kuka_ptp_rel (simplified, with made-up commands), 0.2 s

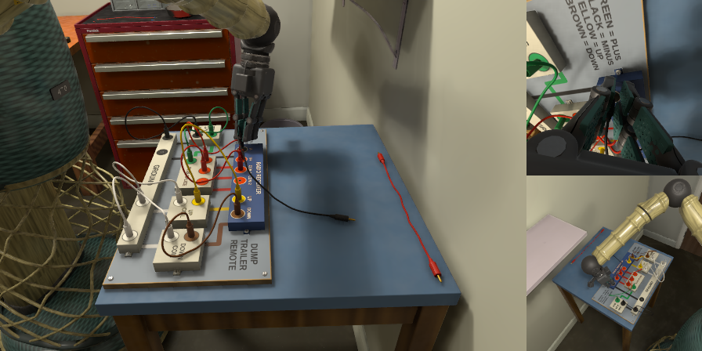R joints 116 12 62 105 113 83 7, 617 53 67, -9 -32 -94, 96 -28 0, 10. Torso joints 512. Camera 850 -690 493, -21 79 -58, 97 23 -3

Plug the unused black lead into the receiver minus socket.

PTP_REL {A1 -0.32, A2 -0.10, A3 -0.26, A4 -0.06, A5 -0.31, A6 -0.31, A7 0.06}
GRIP(0.1)
